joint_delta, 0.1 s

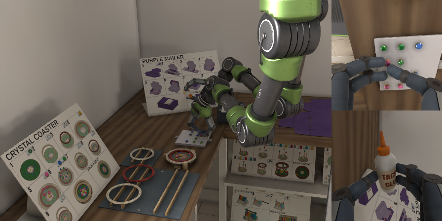R joints 37 2 108 31 -88 -56, 579 -382 932, 90 38 -21, 18 12 98, 26, tips 0 -22 145, 12 21 146, -12 22 146. L joints -53 20 83 -30 -77 -130, 453 -192 818, 0 0 -100, 100 -6 0, 0, tips 0 8 130, 12 -11 132, -12 -5 129. Torso joints 598. Base. Camera -30 1235 1546, 38 -84 -38, -92 -39 -5

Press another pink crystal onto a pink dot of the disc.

R500500500500500500485t500508498i500493498m500493498 L556451588530491432500t500497498i500505497m500500500
